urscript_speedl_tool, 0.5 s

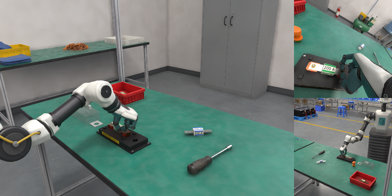R -102 470 887, -9 99 9, 90 4 44, 0, tips 16 36 106, 27 54 107, 6 45 63, -10 41 57, -22 41 51. Base. Camera 513, -1 35 94, 100 4 0

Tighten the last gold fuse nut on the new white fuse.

speedl(in_tool([0.002, -0.004, 0.001, 0.01, 0.02, 1.33]), a=5)
rq_move(255)
set_thumb([-0.007, -0.026, 0.015])
set_index([0.013, 0.020, 0.013])
set_middle([0.000, 0.000, 0.000])
set_ring([0.002, -0.001, -0.001])
set_little([0.000, 0.000, 0.000])
set_base([0.000, 0.000, 0.000])
